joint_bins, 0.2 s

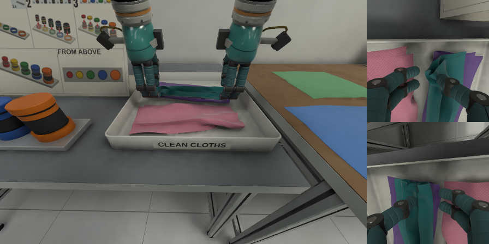R joints 85 51 -70 109 64 -84 -100, 505 -113 52, 28 -2 -96, -96 5 -28, 33, tips 0 -26 145, 12 25 146, -12 25 147. L joints 85 46 -68 105 -117 85 73, 509 79 51, 27 -2 -96, 96 -7 27, 25, tips 0 22 145, 12 -20 147, -12 -20 147. Torso joints 446. Base. Head 0 40. Camera 190 0 196, 77 0 -64, 0 -100 0

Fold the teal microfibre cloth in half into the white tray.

128 128 129 128 131 126 130 68 128 128 128 128 128 128 128 128 128 128 128 128 129 129 129 129 51 128 128 128 128 128 128 128 128 128 128 128 128 128 128 128
